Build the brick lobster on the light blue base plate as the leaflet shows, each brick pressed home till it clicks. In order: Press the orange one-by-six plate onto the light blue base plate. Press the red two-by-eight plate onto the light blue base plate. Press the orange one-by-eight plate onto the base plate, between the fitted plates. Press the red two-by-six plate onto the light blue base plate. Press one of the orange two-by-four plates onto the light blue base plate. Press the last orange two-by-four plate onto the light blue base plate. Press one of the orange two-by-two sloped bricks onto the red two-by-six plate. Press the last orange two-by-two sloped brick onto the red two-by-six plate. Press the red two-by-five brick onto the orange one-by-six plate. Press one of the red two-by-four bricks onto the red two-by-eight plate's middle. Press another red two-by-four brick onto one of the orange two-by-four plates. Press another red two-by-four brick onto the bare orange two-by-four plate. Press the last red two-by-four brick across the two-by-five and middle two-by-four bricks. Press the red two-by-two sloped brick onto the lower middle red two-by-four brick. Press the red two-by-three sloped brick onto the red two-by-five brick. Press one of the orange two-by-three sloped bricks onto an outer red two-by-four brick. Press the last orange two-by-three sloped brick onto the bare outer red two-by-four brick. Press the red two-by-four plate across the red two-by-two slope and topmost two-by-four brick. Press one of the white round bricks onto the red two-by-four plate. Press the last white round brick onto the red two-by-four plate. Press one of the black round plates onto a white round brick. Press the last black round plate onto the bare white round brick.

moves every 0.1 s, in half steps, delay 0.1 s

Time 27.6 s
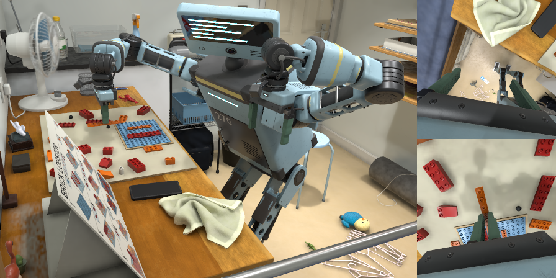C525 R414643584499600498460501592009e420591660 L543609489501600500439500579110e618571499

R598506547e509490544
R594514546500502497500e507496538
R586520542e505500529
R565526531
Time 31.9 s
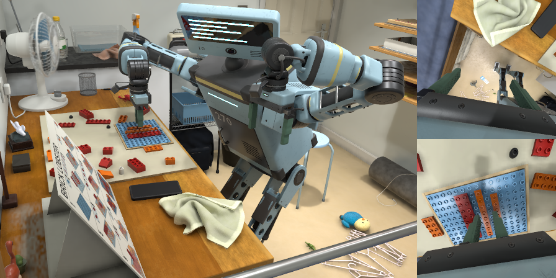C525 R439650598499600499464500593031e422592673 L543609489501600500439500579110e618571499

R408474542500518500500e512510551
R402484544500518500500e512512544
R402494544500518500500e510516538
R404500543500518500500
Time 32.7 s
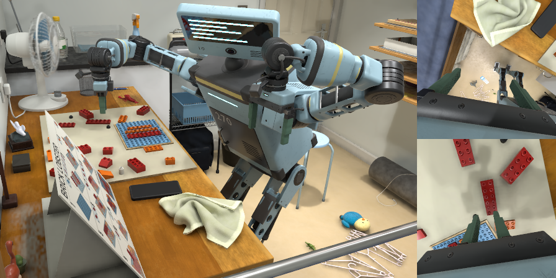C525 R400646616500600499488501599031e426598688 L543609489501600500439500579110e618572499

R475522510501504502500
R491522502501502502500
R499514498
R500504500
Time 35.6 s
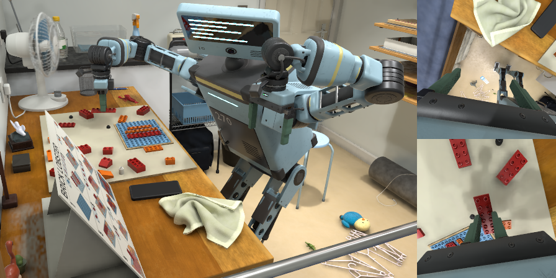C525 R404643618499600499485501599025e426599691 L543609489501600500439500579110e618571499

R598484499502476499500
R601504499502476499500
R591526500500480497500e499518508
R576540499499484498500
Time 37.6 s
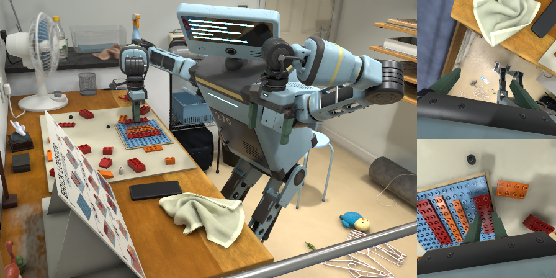C525 R434654617499600499462501592025e428603695 L543609489501600500439500579110e618572499

R500514500
R500522500
R500532500
R500538500
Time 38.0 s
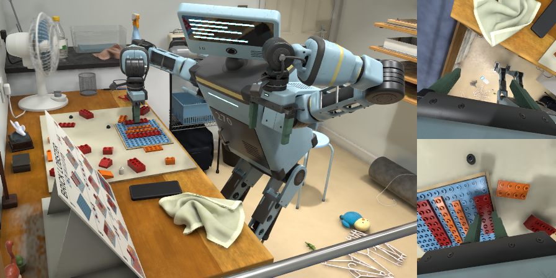C525 R434655617498600499462501592025e427603695 L544609489501600500439500579110e618571499

R500534500
R500528500
R500514500
R500500500
R500498500
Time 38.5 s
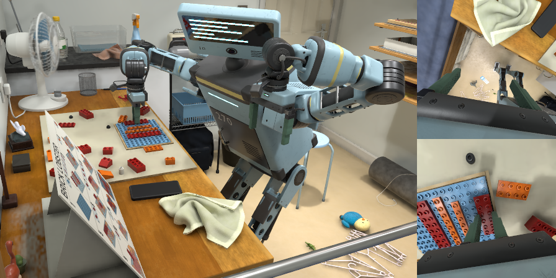C525 R434656617498600499462501592025e427604695 L544609489501600500439500579110e618572499

hold
hold
R500498500
hold
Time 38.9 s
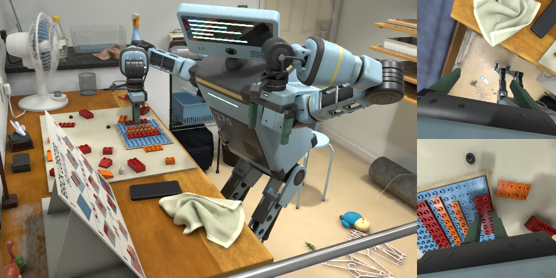C525 R434656617499600499462501592025e427604694 L543609489501600500439500579110e618572499

hold
R500498500
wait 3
R500498500500500500510
R500498500500500500508
hold
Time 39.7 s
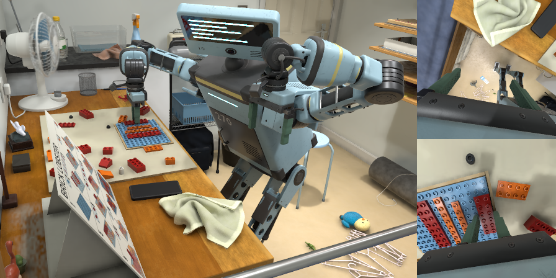C525 R433655617499600499462500592035e427603694 L543609489501600500439500579110e618572499

hold
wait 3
R500502500
hold
R500502500
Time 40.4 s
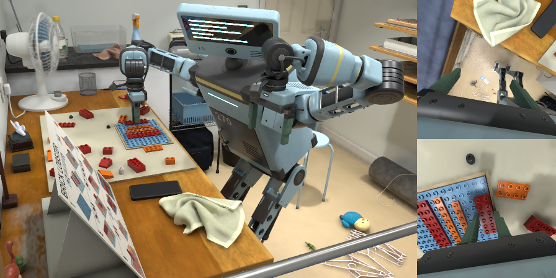C525 R433656617499600499462500592033e427604694 L543609489501600500439500579110e618572499

hold
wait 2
R497476502500510500500
R494454505500524500500e507480505
R486458508500544500500e508482507
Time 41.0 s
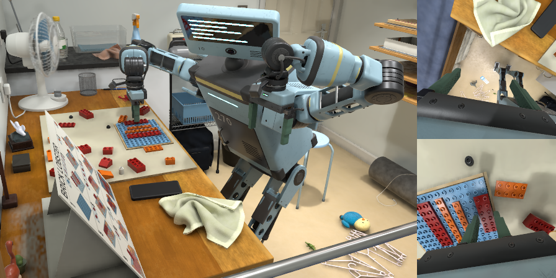C525 R433652618499600499467500594033e427603695 L543609489501600500439500579110e618572499

R483472511500562500500e507494512
R480482513500568500500e508496514
R480488513500570500500
R480490513500570500500
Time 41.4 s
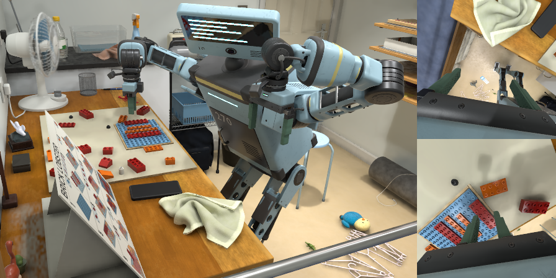C525 R429647620499600499511501599033e429601697 L543609489501600500439500579110e618571499

R480494513500568500500
R480496513501568502500
R480498513501570502500
R480500513500570500500
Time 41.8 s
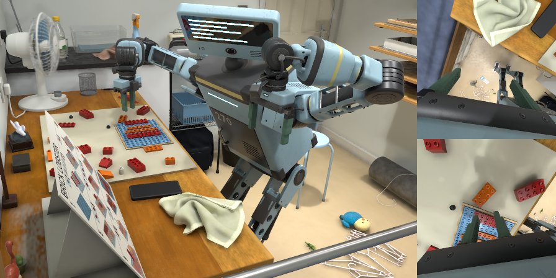C525 R425645623499600500559501581033e430602699 L543609489501600500439500579110e618571499

R483502514498570501500e510500515
R483504514498568501500
R481506512500568500500
R480512513500568500500
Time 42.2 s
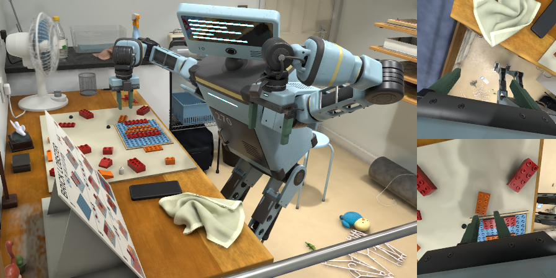C525 R421646626499600499592501540033e432602702 L543609489501600500439500579110e618572499

R481516512500562500500
R489520509500540500500
R497522502500516500500
R500514500
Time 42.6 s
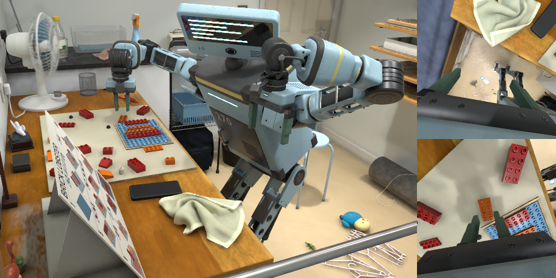C525 R418650628499600499600501504033e433605703 L543609489501600500439500579110e618572499

hold
R500500500500500500500
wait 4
R500518500
R500534500
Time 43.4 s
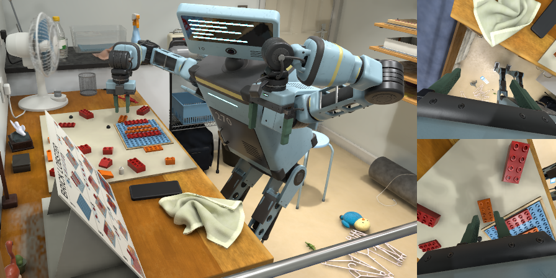C525 R418651628499600499600501503033e433605704 L543609489501600500439500579110e618571499

R500532500
R500520500
R500510500
R500506500
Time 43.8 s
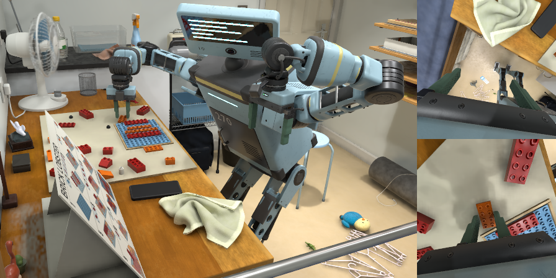C525 R418657628499600499600501503033e433607704 L543609489501600500439500579110e618571499

hold
hold
R500500500500500500467
hold
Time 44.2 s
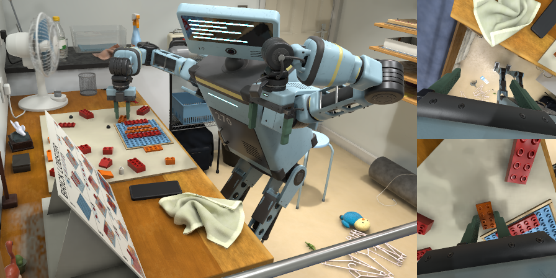C525 R418657628499600499600501503031e433607704 L543609489501600500439500579110e618571499

hold
hold
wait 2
R505474493500498500500
R515450483500496500500
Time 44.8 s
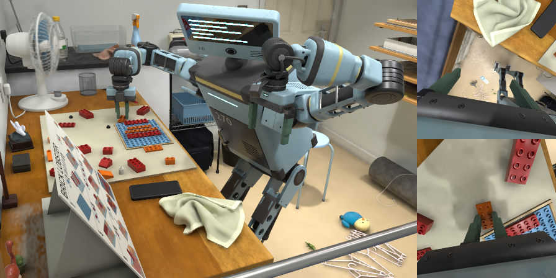C525 R418657628499600499600501503025e433607704 L543609489501600500439500579110e618571499

R538446460500492500500
R559454439500486500500
R569466426500484500500
R573478422500482500500
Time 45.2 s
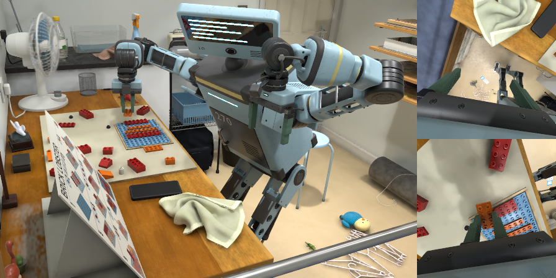C525 R427646618499600499599501511025e429601697 L543609489501600500439500579110e618571499

R577488419500482500500e475454413
R577492419499482498500e481454405
R577496419499482498500e485460400
R577504419499482498500e490468393
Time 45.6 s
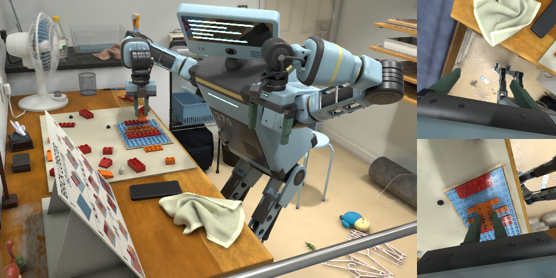C525 R444643601499600499597501524025e423591678 L543609489501600500439500579110e618572499

R573512422499482498500e498474390
R567518427500484500500
R551524445498488501500
R532530467497492500500
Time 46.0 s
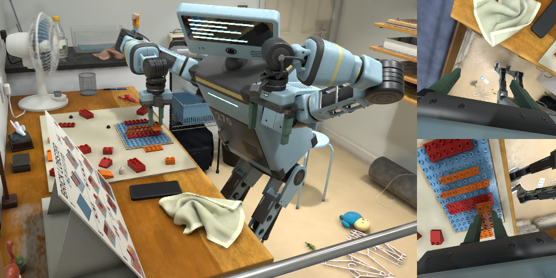C525 R459646585499600500593501537025e422585654 L543609489501600500439500579110e618571499

R514530486
R503526498
R498514501
hold
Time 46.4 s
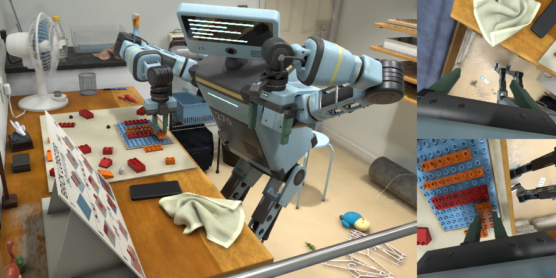C525 R462652582499600499592501539025e422588647 L543609489501600500439500579110e618571499

R500500500
R500500500
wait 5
R500506500
R498512501
R498512501502500499500
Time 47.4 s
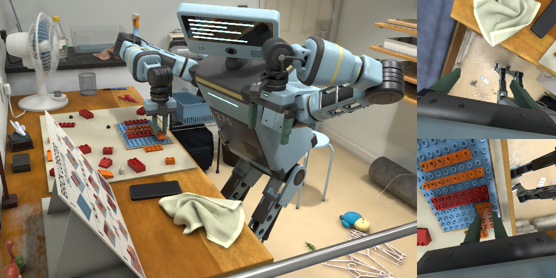C525 R462653582499600499592501539025e422588647 L543609489501600500439500579110e618571499

R498508501
R500506500
R500508500
R501514502
